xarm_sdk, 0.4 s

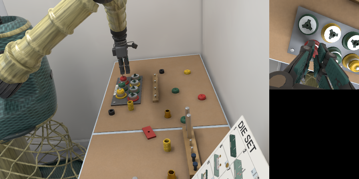R 564 82 90, 0 0 -100, -20 -98 0, 11. Base. Camera 448 -1187 676, 10 87 -49, 97 -19 -13
arm.set_servo_cartesian([563.9, 82.0, 89.7, -180.0, 0.2, -11.6])
arm.set_gripper_position(80)
base.move(0.0, 0.0, 0.0)

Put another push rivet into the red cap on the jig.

arm.set_servo_cartesian([564.9, 82.5, 87.0, -180.0, 0.3, -11.6])
arm.set_gripper_position(1)
